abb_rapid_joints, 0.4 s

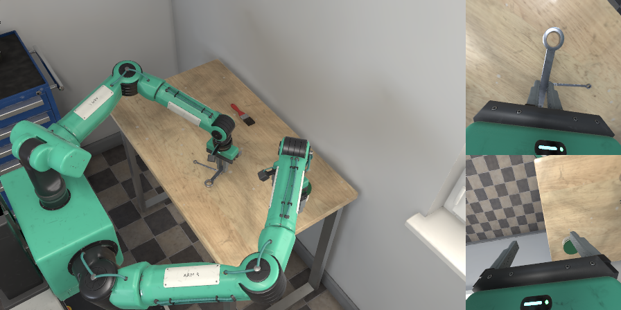R joints 109 40 -96 83 104 -98 44, 656 -251 258, 0 0 -100, 0 100 0, 110. L joints 102 23 -111 87 102 -75 84, 636 89 72, -1 0 -100, -39 92 0, 16. Torso joints 549. Camera 28 -885 1424, 37 55 -74, 83 -55 1
T_ROB_R: MoveAbsJ [109.0,39.7,-95.6,83.4,103.7,-98.2,43.9], vmax, fine, tool0;
T_ROB_R: g_MoveTo 110.0;
T_ROB_L: MoveAbsJ [101.7,23.2,-111.0,87.1,102.0,-74.7,83.6], vmax, fine, tool0;
T_ROB_L: g_MoveTo 15.8;
Set_torso [548.6];

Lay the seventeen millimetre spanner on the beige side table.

T_ROB_R: MoveAbsJ [108.9,39.7,-95.6,83.4,103.6,-98.1,43.9], vmax, fine, tool0;
T_ROB_L: MoveAbsJ [100.0,22.5,-111.5,99.1,97.1,-71.4,75.4], vmax, fine, tool0;
T_ROB_L: g_MoveTo 0.0;
Set_torso [549.6];
